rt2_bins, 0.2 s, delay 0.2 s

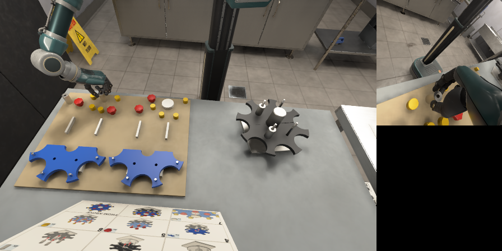R 192 -594 54, 1 0 -100, -44 90 0, 18, tips 15 27 125, 24 59 126, 6 62 126, -10 40 66, -21 40 59. Base. Camera 808 -357 611, -58 13 -81, 17 98 4

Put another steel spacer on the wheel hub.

0 129 128 137 128 128 128 254 128 130 127 128 127 128 128 127 128 128 128 127 128 128 126 128 128 128
